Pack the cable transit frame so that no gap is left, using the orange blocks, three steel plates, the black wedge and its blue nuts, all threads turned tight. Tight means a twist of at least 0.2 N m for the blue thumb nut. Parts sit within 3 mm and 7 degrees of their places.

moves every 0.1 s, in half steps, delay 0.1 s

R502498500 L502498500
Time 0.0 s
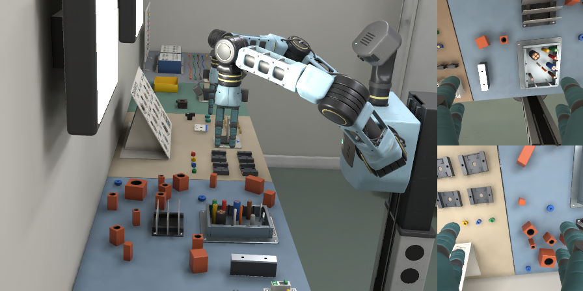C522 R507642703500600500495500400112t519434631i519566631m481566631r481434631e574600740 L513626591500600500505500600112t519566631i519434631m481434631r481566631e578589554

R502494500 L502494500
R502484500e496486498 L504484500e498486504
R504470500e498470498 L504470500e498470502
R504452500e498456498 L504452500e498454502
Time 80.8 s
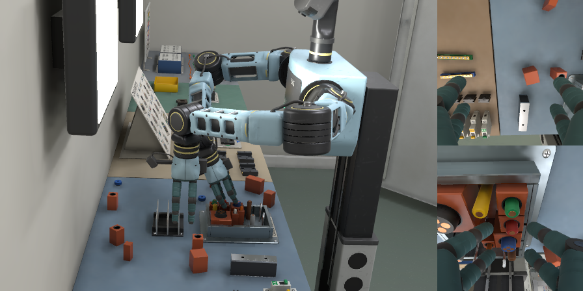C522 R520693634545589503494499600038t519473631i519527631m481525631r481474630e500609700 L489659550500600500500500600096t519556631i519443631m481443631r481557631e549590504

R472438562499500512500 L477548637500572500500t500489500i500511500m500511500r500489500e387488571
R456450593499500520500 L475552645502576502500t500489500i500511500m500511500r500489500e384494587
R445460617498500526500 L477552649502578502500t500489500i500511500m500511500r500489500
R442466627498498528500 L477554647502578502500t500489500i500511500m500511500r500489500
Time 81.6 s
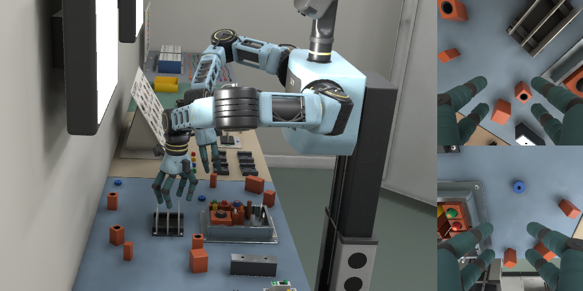C522 R504677663524597501494500600037t519473631i519527631m481527631r481473631e514595730 L481676594500600499574501567046t519530631i519467632m481467632r481533632e515591533

R440472628500500528500e601498578 L477552645504578500500t500494500i500513500m500513500r500487500
R442472625500500528500 L477550637504574502500t500494500i500506500m500506500r500494500
R451476603500500524500 L481544615502564502500i500506500m500506500r500494500
R465482578501500518500 L487532587502548502500t500492498i500508497m500508497r500492497
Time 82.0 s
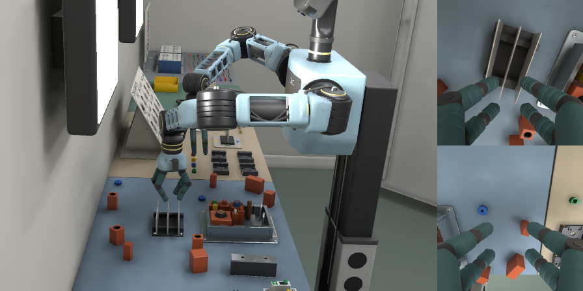C522 R492672687506600499494501600037t519473631i519527631m481527631r481473631e536595747 L476686621501600499597499523021t519518632i519481632m481481632r481519632e505602560

R479490545 L493518550502530502500t500498499i500502499m500502499r500498499
Li500501500m500501500r500499500
Lt500503501
L500500498
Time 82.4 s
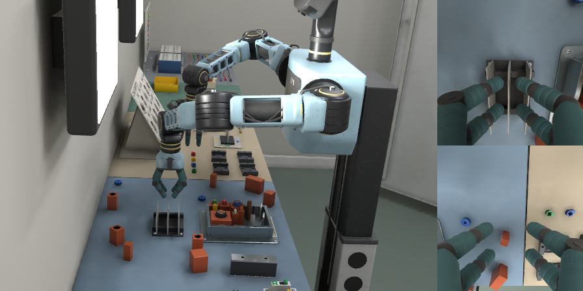C522 R488671695500600499494501600037t519473631i519527631m481527631r481473631e540596749 L474690630501600499600499506015t519515630i519484631m481484631r481516631e505605566

hold
hold
hold
hold
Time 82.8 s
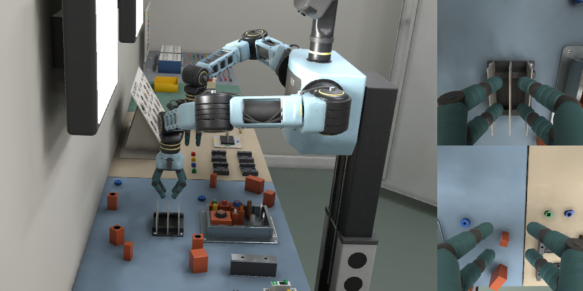C522 R488671695500600500494500600037t519473631i519527631m481527631r481473631e540596749 L474690630500600500600500506016t519516631i519484631m481484631r481516631e505605567

R502498494 L502498494
hold
hold
hold
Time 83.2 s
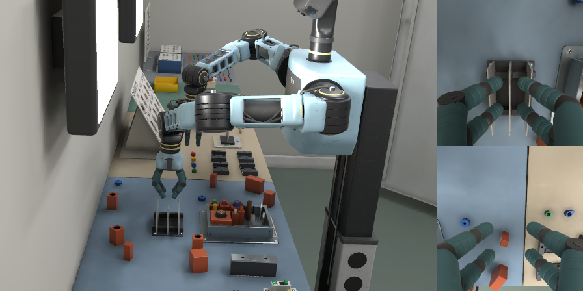C522 R488671695500600500494500600037t519473631i519527631m481527631r481473631e540596748 L474690630500600500600500506016t519516631i519484631m481484631r481516631e505605566

hold
L502514500
L504530500
L504542500
L504544500
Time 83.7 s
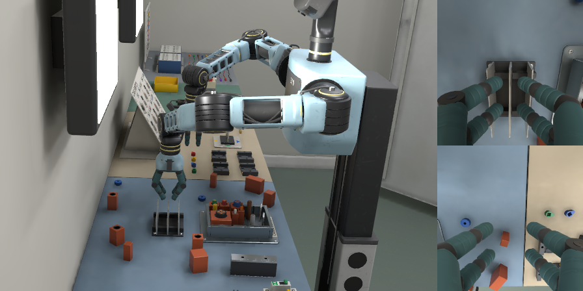C522 R488671695500600500494500600037t519473631i519527631m481527631r481473631e540596748 L474692630500600500600500506016t519516631i519484631m481484631r481516631e505606567

L502542500
L502536498502500502500
hold
L504510498
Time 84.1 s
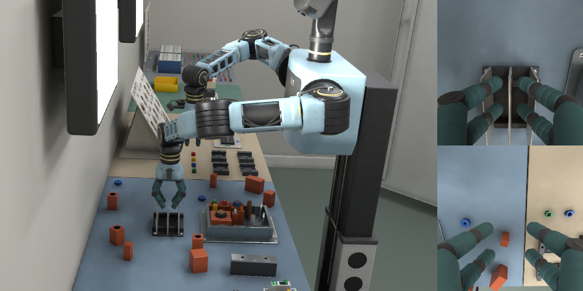C522 R488671695500600500494500600037t519473631i519527631m481527631r481473631e540596748 L474699631500600500600500506016t519516631i519484631m481484631r481516631e506610569

hold
Lt500494500i500505500m500505500r500495500
hold
Li500505500m500505500r500495500
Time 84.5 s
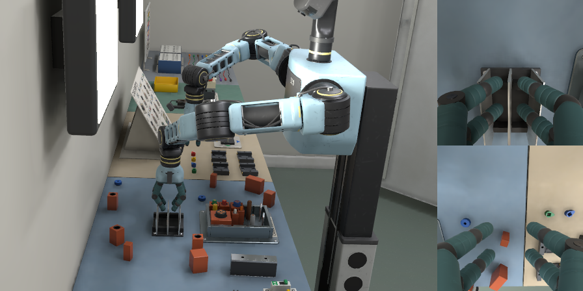C522 R488671695500600500494500600037t519473631i519527631m481527631r481473631e540596748 L474700630500600500600500506015t519515631i519484631m481484631r481516631e506611569

Lt500494500i500505500m500505500r500495500
Lt500494500i500505500m500505500r500495500
Lt500494500i500505500m500505500r500495500
L502496498t500499500i500503500m500506500r500495500
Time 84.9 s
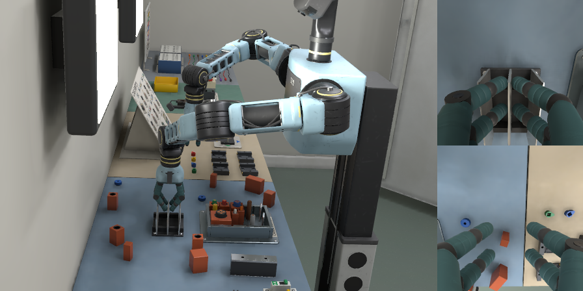C522 R488671695500600500494500600037t519473631i519527631m481527631r481473631e540596748 L474700631500600500600500506002t519508632i519490631m481490631r481510631e506611569

L502478498t500492496i500512495m500511495r500489495
L502456498t500485491i500523487m500522487r500479488
L502428498t500479486i500531479m500530479r500471479
L508412497t500480488i500529480m500529480r500472481e495446482
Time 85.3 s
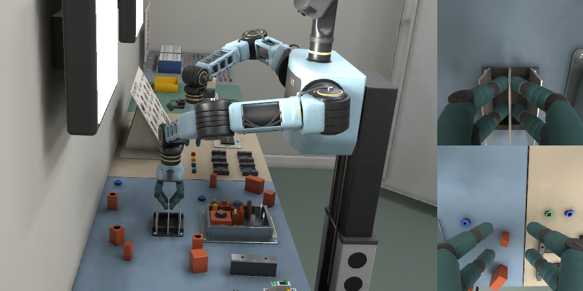C522 R488671695500600500494500600037t519473631i519527631m481527631r481473631e540596748 L474698631500600500600500506000t519506631i519492631m481493631r481507631e506610568

L532408498e495440478
L560418500t500481489e500442476
L596444502e501456476
L622470504e503464480
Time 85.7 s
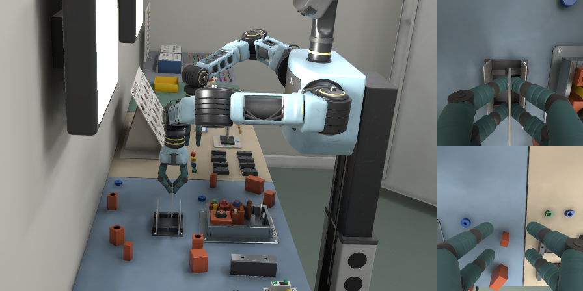C522 R488671695500600500494500600037t519473631i519527631m481527631r481473631e540596748 L478683631499600501600501506000t519505630i519493631m481493631r481506631e505600564

L640488505
L646496503
L646498503
L640502503
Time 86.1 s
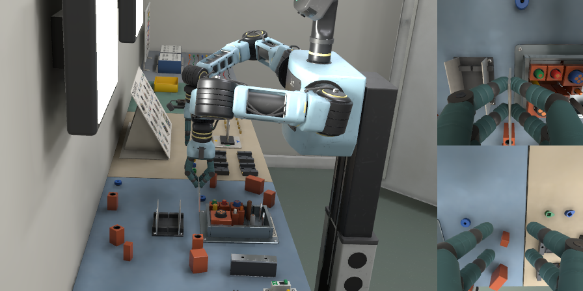C522 R488671695500600500494500600037t519473631i519527631m481527631r481473631e540597748 L499680632499600501600501506000t519505630i519493631m481493631r481506631e506594561

L612508503
L578512501
L544512501
hold
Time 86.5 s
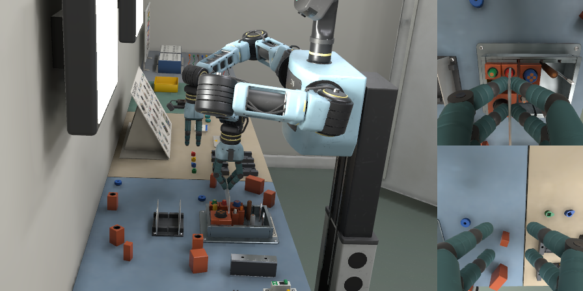C522 R488670695500600500494500600037t519473631i519527631m481527631r481473631e540597748 L519681632499600501600501506000t519505630i519493631m481493631r481506631e505594564

hold
hold
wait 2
L504502504502502502500
L504504504
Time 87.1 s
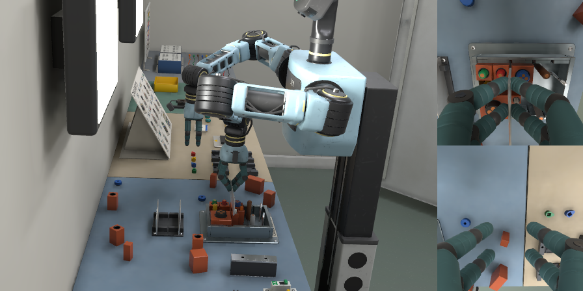C522 R488671695500600500494500600037t519473631i519527631m481527631r481473631e540597748 L521682633500600501600500506000t519505630i519493631m481493631r481506631e505594565

L504508504502502502500
L504510500502502502500
L502512498
L502514496
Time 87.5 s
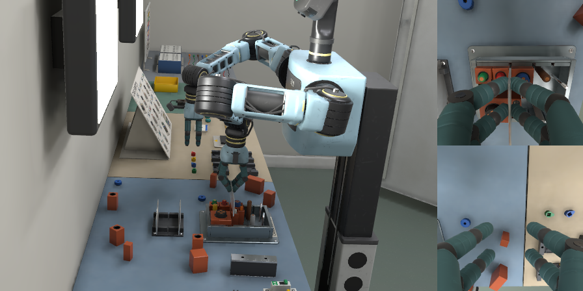C522 R488671695500600500494500600037t519473631i519527631m481527631r481473631e540597748 L521683634499600502600501505000t519505630i519493631m481493631r481506631e505595566

L502514498t500482490
L502514498
L502512498
L502512498
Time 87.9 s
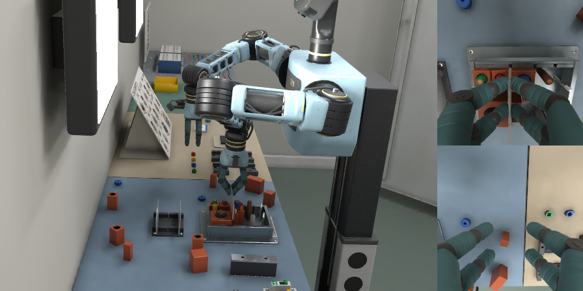C522 R488671695500600500494500600037t519473631i519527631m481527631r481473631e540597748 L521686634498600502600502504000t519505630i519493631m481493631r481506631e505596566

L502512498
L502512498
L502514498
L502512498
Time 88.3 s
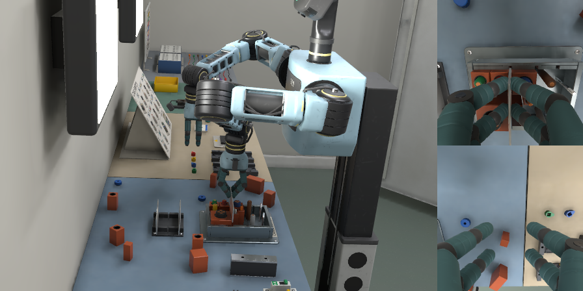C522 R488671695500600500494500600037t519473631i519527631m481527631r481473631e540597748 L521688633498600502600502504000t519505630i519493631m481493631r481506631e505598567

L502512498
L504510494
L505508490
L505506490498500500500
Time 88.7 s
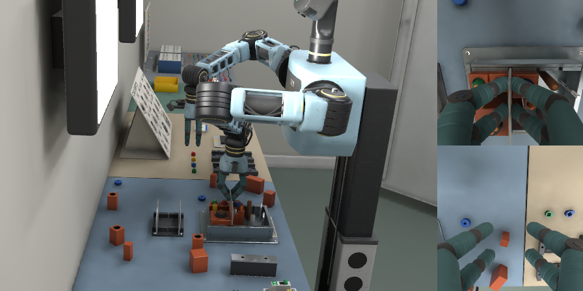C522 R488671695500600500494500600037t519473631i519527631m481527631r481473631e540597748 L521690633498600502600502504000t519505630i519493631m481493631r481506631e505599567

L502508494496500500500
L502510498492500500500
L502510500490500499500
L502510500490500499500m500529480
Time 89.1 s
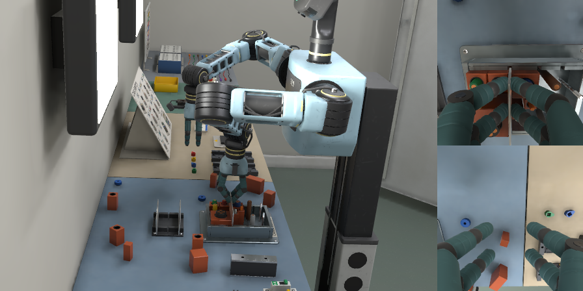C522 R488671695500600500494500600037t519473631i519527631m481527631r481473631e540597748 L521692633498600500600502504000t519505630i519493631m481493631r481506631e505600569

L502510502492500500500
L502512500
L502510500
L502510498
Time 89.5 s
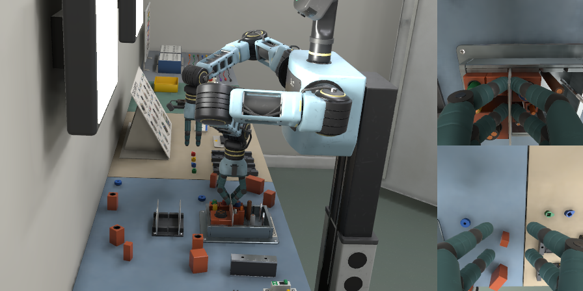C522 R488671695500600500494500600037t519473631i519527631m481527631r481473631e540597748 L521694633499600496600501504000t519505630i519493631m481493631r481506631e505601571

L502510498
hold
hold
L502502498
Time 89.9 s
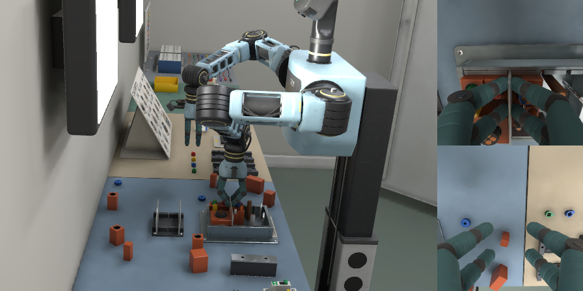C522 R488671695500600500494500600037t519473631i519527631m481527631r481473631e540597748 L521696633499600496600501504000t519505630i519493630m481493631r481506631e505602572

hold
hold
L502498498
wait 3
L502500498t500489495i500518490m500519489r500482490
L504502498t500498500i500503499m500503499r500497499
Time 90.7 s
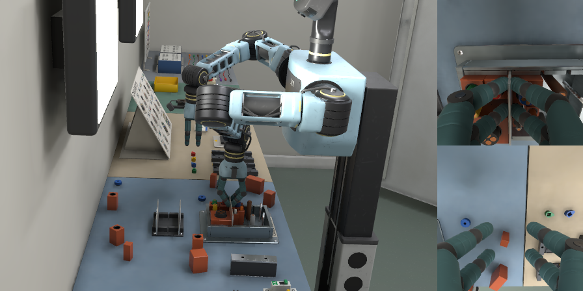C522 R488671695500600500494500600037t519473631i519527631m481527631r481473631e540597748 L521696633499600496600501504000t519505630i519493630m481493631r481506631e505602572

Lt500502500i500498500m500498500r500502500
Lt500504500i500497500m500497500r500503500
hold
Lt500502500
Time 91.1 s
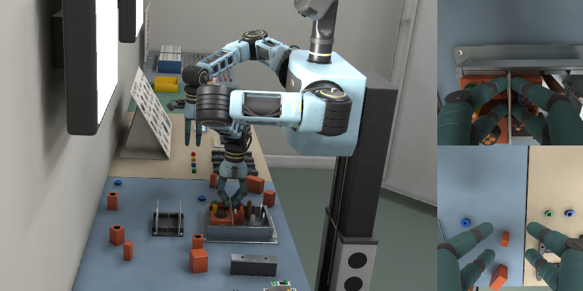C522 R488670695500600500494500600037t519473631i519527631m481527631r481473631e540597748 L521696633499600496600501504001t519508630i519490631m481490631r481509631e505602572

Li500498500
hold
Lt500505501i500495501m500497500r500503500
Lt500507501i500494501
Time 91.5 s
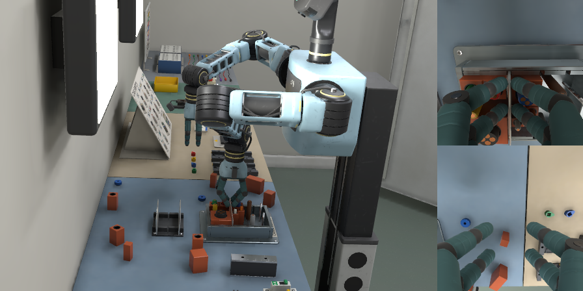C522 R488671695500600500494500600037t519473631i519527631m481527631r481473631e540597748 L521696634499600496600501504003t519509630i519489630m481490631r481510631e505602572

Lt500508501i500494501m500497500r500503500
L502502498i500494501r500502500
L502494498t500505501
L500474496t500504502
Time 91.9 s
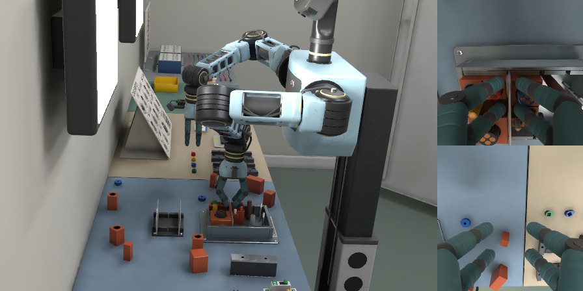C522 R488671695500600500494500600037t519473631i519527631m481527631r481473631e540597748 L521696634499600496600501504015t519515630i519484631m481487631r481513631e505602572

L494456494500494500500t500514501i500487500m500489500r500512500
L483448491498478500500t500514500i500487500m500484500r500516500
L471456484496458500500t500511499
L457472479496438500500i500495500
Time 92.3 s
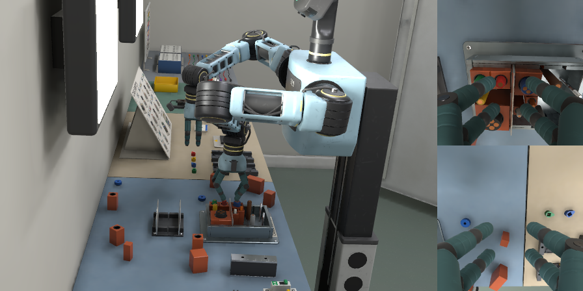C522 R488671695500600500494500600037t519473631i519527631m481527631r481473631e540597748 L520689633499600495599501511038t519528632i519474631m481477631r481523631e505599570

L447486475496424500500t500501500
L442494472496416498500
L440496470496414498500
L438498468496414498500t500499500
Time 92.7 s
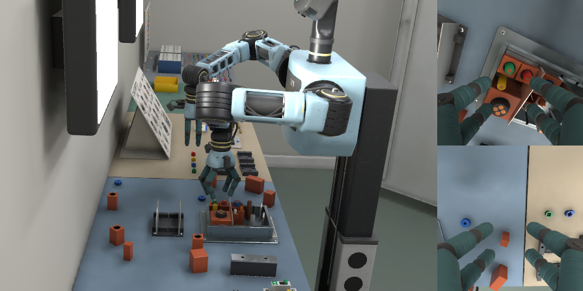C522 R488671695500600500494500600037t519473631i519527631m481527631r481473631e540597748 L511687629503600493585501552043t519530631i519471631m481471631r481529631e505598564

L438498468496414498500
L438500468496414496500
L438500468498414496500
L436500468498414496500
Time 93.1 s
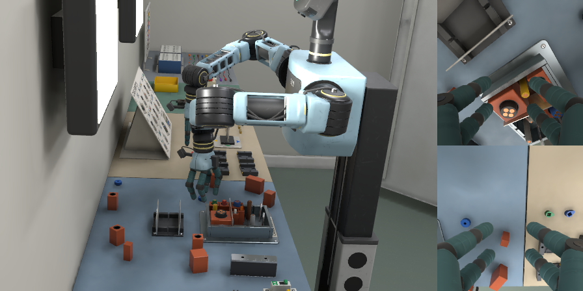C522 R488670695500600500494500600037t519473631i519527631m481527631r481473631e540597748 L500686624509599494549501587042t519529631i519471631m481471631r481529631e505599559

L436498468498414496500e505502476
L438498468498414496500
L438498468500414498500
L438498468500414498500
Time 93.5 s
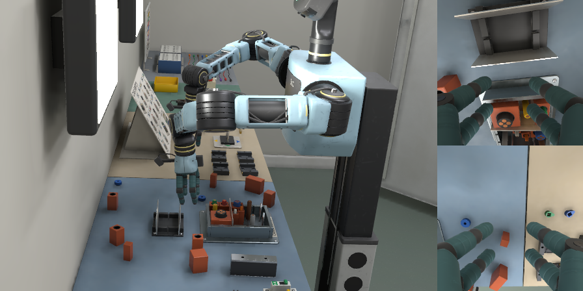C522 R488671695500600500494500600037t519473631i519527631m481527631r481473631e540597749 L487686618514599500494501600042t519529631i519471631m481471631r481529631e506601553

L438498468500414496500
L438500468502414496500
L438500468502414496500
L440500466502414498500
